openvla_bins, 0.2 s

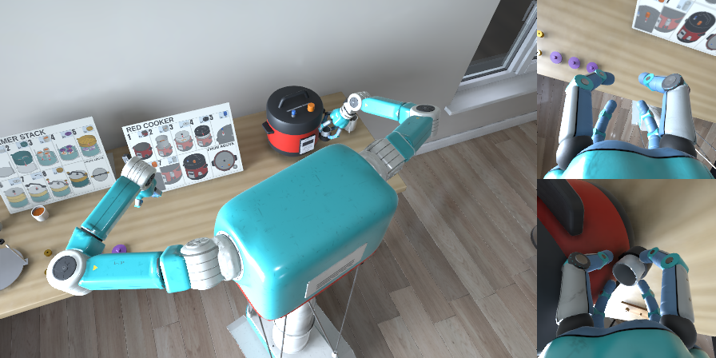R 249 -212 1693, -47 41 78, 36 90 -25, 52, tips 0 -33 123, 32 0 123, 0 32 123, -32 0 123. L -396 41 1261, -24 27 93, 20 -93 32, 48, tips 0 31 123, 30 0 123, 0 -31 123, -31 0 123. Base. Camera 1356, -1 -59 -80

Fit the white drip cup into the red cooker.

128 128 128 128 128 128 105 128 128 128 128 128 128 128 128 128 128 128 128 128 128 128 128 128 128 97 128 128 128 128 128 128 128 128 128 128 128 128 128 128 128
